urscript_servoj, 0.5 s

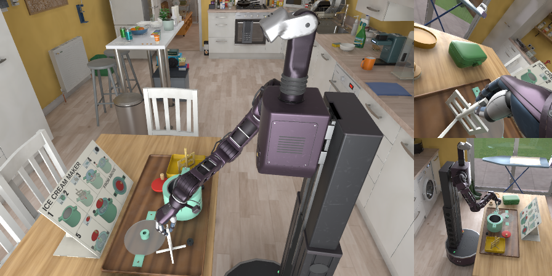R joints 28 13 -65 98 11 -67 34, 415 95 141, 0 0 -100, 82 58 0, 6, tips 12 31 104, 20 49 106, 5 49 105, -9 34 52, -17 33 47. Torso joints 810. Base. Camera 164 676 956, 14 -82 -56, -99 -16 -2
servoj([0.4870, 0.2214, -1.1311, 1.7171, 0.1974, -1.1703, 0.5867])
rq_move(237)
set_thumb([0.012, 0.031, 0.104])
set_index([0.020, 0.049, 0.106])
set_middle([0.005, 0.049, 0.105])
set_ring([-0.009, 0.034, 0.052])
set_little([-0.017, 0.033, 0.047])
set_torso([0.810])
set_base([0.000, 0.000, 0.0000])

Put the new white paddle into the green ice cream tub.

servoj([0.7588, 0.3345, -1.2158, 2.0091, 0.4148, -1.4170, 0.7758])
rq_move(255)
set_thumb([0.014, 0.041, 0.101])
set_index([0.019, 0.042, 0.104])
set_middle([0.005, 0.045, 0.104])
set_ring([-0.008, 0.035, 0.048])
set_little([-0.018, 0.034, 0.043])
